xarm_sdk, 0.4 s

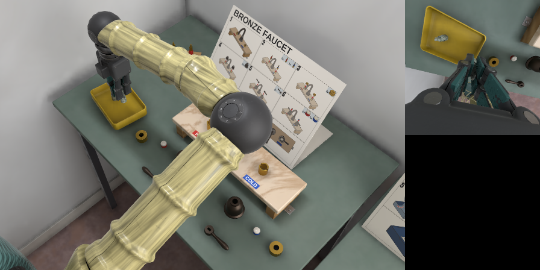R 712 -79 147, -1 0 -100, -50 -87 1, 8. Camera -13 -563 1129, 54 18 -82, 29 -96 -1
arm.set_servo_cartesian([712.5, -78.6, 147.1, 179.5, 0.4, -29.8])
arm.set_gripper_position(60)

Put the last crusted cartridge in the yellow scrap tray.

arm.set_servo_cartesian([737.8, -51.2, 139.1, 180.0, 0.1, -29.8])
arm.set_gripper_position(4)
